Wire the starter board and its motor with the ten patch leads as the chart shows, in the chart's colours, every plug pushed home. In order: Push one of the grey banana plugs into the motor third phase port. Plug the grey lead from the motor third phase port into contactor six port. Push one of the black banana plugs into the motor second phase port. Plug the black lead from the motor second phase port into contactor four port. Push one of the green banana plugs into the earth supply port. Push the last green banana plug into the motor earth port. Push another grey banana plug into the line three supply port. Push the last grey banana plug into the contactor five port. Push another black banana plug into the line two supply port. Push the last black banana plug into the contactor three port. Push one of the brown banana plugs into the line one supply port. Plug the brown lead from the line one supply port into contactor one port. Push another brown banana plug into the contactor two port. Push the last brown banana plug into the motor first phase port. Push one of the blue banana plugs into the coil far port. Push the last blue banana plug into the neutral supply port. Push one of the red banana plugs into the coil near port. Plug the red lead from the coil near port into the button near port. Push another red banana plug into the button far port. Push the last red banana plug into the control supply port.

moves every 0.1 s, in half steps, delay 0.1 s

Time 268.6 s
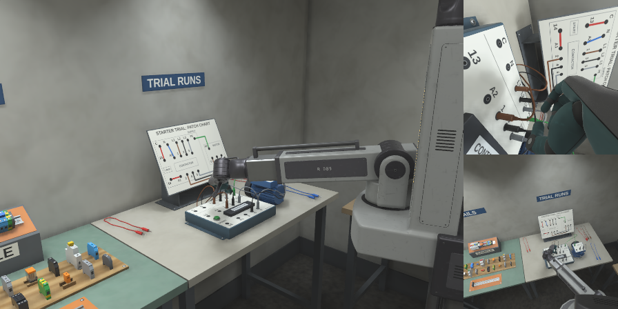C515 R493638615546571553429493570003t518532604i518564604m506537588r492532578l482532570e515600562

R521514526t500500501
Rt500505498i501494497m500499498r500499498l500500499
Rt499500500i500500501m500501500r499500500l500500501
Rt500500501i500501501
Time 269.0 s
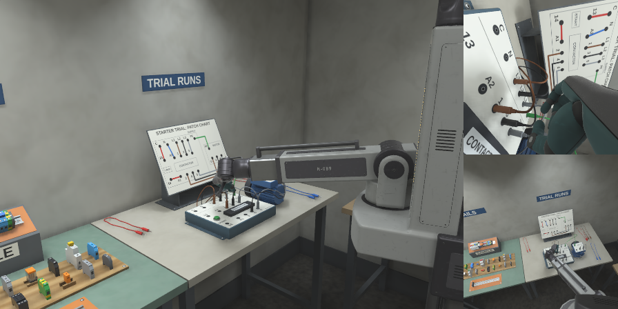C515 R496640618547571553429494570000t518534603i519560603m506536586r492531577l482532570e518601566

Rt500498502m500501501 B501499500
B505493500
B512482500
Rr500500499 B520469500
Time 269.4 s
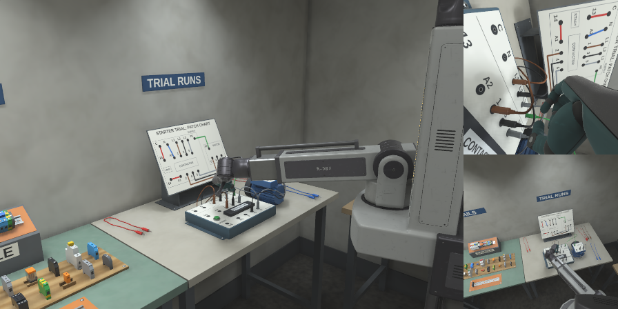C515 R496639620547570554429493570002t518533605i518562605m506537587r491531578l481532571e518601567

B526459500
B530454500
B531454500
B528458500
